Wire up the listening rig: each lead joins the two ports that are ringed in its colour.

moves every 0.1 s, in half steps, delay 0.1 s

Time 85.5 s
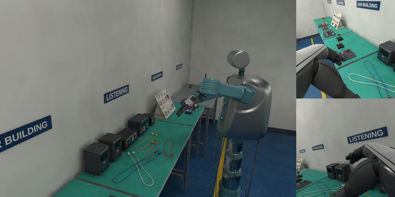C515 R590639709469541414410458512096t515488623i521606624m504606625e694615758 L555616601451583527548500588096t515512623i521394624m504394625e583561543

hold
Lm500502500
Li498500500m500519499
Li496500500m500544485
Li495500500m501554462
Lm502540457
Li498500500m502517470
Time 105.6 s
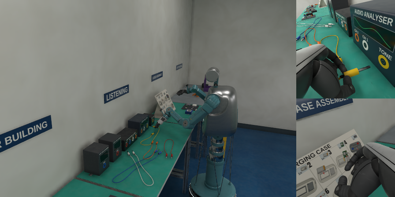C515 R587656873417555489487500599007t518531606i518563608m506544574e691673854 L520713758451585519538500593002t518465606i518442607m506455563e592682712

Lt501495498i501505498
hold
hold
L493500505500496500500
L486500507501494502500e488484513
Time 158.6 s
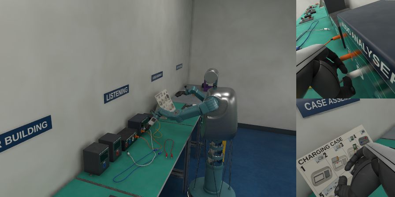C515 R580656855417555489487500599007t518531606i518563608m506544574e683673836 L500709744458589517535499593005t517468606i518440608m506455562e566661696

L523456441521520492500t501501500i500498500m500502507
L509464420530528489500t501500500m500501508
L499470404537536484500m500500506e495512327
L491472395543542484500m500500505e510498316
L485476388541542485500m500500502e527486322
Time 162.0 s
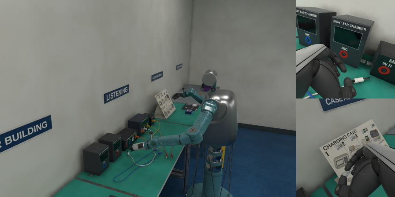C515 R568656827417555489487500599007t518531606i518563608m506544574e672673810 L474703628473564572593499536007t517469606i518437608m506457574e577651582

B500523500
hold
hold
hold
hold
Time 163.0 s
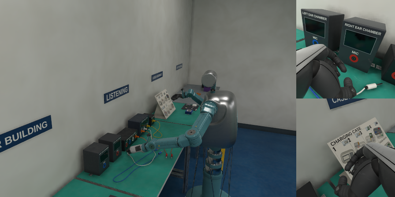C515 R565656819417555489487500599007t518531606i518563608m506544574e668673800 L471704621473566570593499536007t517469606i518437608m506457574e572652573

L480532545483502493500
L478536551478502493500
L477540555476502494500
L477540553476502494500
L480540550478502493500
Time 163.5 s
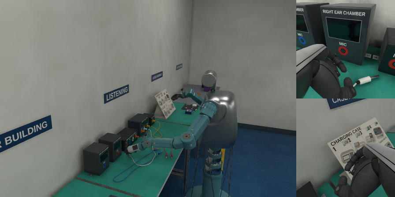C515 R565656819417555489487500599007t518531606i518563608m506544574e668673800 L466714634479579558594500534007t517469606i518437608m506457574e565664586

L484538544483502493500
L490534531490500497500
L493528517
L498522505
L499516503t500498500i500503500
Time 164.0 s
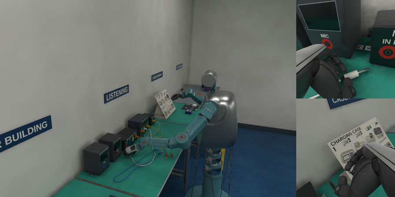C515 R565656819417555489487500599007t518531606i518563608m506544574e668673800 L463722640482584551594500533007t517469606i518437608m506457574e561668595

L500510500t500495500i500505500
L500506500
Li500505500
L500502500t501499499i501504498m500500499
Lt501494496i502508495m500500497
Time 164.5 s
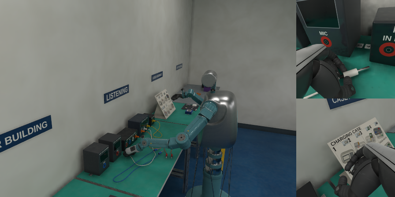C515 R565656819417555489487500599007t518531606i518563608m506544574e668673800 L463723640481584551594500534002t517466607i518441609m506457574e561669596

Lt501490494i502511493
Lt501493497i501506497m500500497
Lt500497499i500503499m500500497
Lm500500497
L502498499m500500497
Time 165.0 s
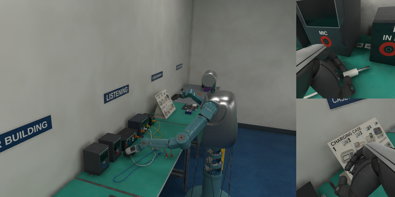C515 R565656819417555489487500599007t518531606i518563608m506544574e668673800 L463724640482584551594500534002t518466606i518442607m506457569e561669596

L506494498i501503498m500500497
L515486495t500495498i501505498m500500497
L524476491
L540470498500494500500m500499497
L559468515499484498500
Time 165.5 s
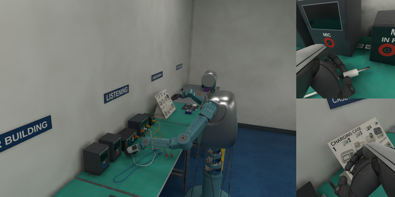C515 R565656819417555489487500599007t518531606i518563608m506544574e668673800 L467720639481584551594500534002t517466606i519442608m506456565e563668592

L571466536499472498500t501494498i501506498
L574468552497462499500t501493497i501507497m500499499e531534508
L571474568498454501500t501492496i501508496e516550543
L560482585500450500500t502490495i502509495e502562582
L549488595499448498500t502489495i502510495e489564617
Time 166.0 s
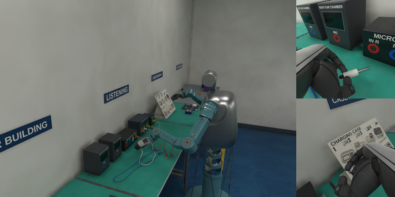C515 R565656819417555489487500599007t518531606i518563608m506544574e668673800 L486712653465584541576500565002t517466606i518442608m506455562e571678596

L543490601499446496500t502488494i502511494e483554640
L539494603499448498500e483538647
L534498600499452498500e485520646
L514504584497464499500t502490495i502509495
L485510559497478499500t501494497i501506497
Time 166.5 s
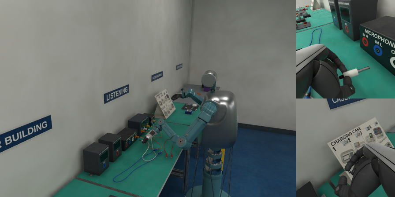C515 R565656819417555489487500599007t518531606i518563608m506544574e668673800 L493711677453585522542500591002t518465606i518443608m506455562e567686631

L466514536t501495498i501504498
L465514521t501494497i501505497
L476510511t501493497i501506497
Lt501494497
L498500501t501495498i501505498
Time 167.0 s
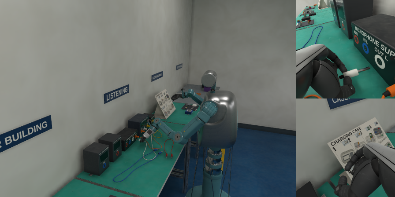C515 R565656819417555489487500599007t518531606i518563608m506544574e668673800 L487714682452586520539500592002t518466606i518442608m506455562e564684639

hold
hold
L492500503501496502500
L485500505501492504500
L479500507502490506500
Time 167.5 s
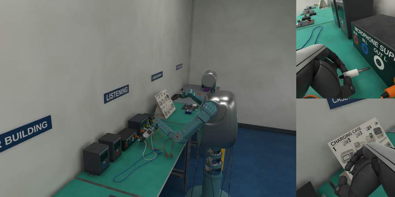C515 R565656819417555489487500599007t518531606i518563608m506544574e668673800 L486714682451585519537500593002t518466606i519442608m506455562e564684640

L478500510501492504500
L477500508
L480500509
L485500505
L489498504
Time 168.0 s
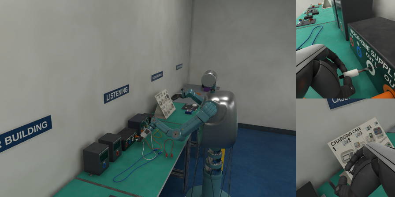C515 R565656819417555489487500599007t518531606i518563608m506544574e668673800 L480714685448584518533500594002t518466606i519442608m506455562e561680646

L494500502
hold
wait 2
L499500503t501492496i501508496m500500501
Lt501490495i501509495
L497500503t502489495i502510495
